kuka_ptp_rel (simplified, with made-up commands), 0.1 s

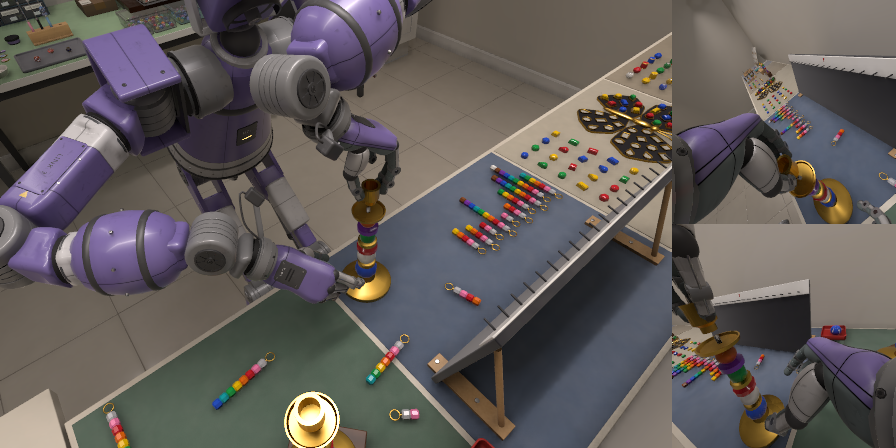R joints 98 66 -75 126 70 -34 68, 474 -71 112, -12 70 -71, 98 18 0, 43, tips 15 7 125, 15 86 125, 6 43 74, -10 40 66. L joints 158 1 -107 87 113 -113 157, 462 2 246, 1 0 -100, -13 -99 0, 22, tips 15 -28 124, 23 -65 125, 6 -64 125, -11 -43 56. Torso joints 342. Base. Camera 797 -315 666, -54 40 -74, 62 78 -3

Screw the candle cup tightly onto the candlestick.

R: GRIP(43.0)
L: GRIP(6.6)
